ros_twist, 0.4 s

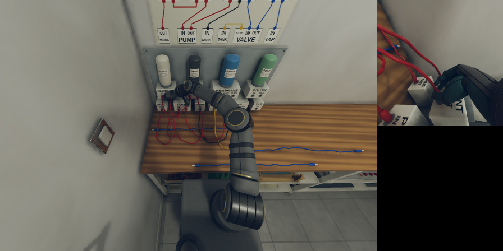R 644 277 1001, 48 16 -87, -1 99 17, 13, tips 11 27 104, 20 53 105, 5 52 105. Base. Head 0 52. Camera 15 159 1538, 61 0 -79, 0 -100 0

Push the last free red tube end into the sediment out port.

twist: {linear: {x: -0.033, y: -0.002, z: -0.008}, angular: {x: 0.00, y: -0.13, z: -0.03}}
gripper: {position: 0.019}
thumb: {thumb_x: -0.001, thumb_y: -0.008, thumb_z: 0.000}
index: {index_x: 0.000, index_y: 0.005, index_z: 0.000}
middle: {middle_x: 0.000, middle_y: 0.010, middle_z: 0.000}
cmd_vel: {linear: {x: 0.000, y: 0.000}, angular: {z: 0.000}}
head: {pan: 0.00, tilt: 0.00}
